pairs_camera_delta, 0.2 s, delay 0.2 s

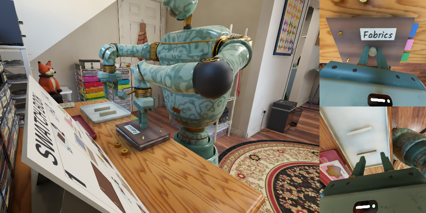R -263 -65 862, -2 95 31, 79 -17 59, 44. L -69 74 649, -3 95 30, -42 -29 86, 23. Base. Camera 317, 2 -95 -31

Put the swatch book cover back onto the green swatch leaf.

R: position x=+0 y=+0 z=+0 | L: position x=+0 y=+1 z=+0 grip=+15 | base forward=+0 left=+0 turn_left=+0.0
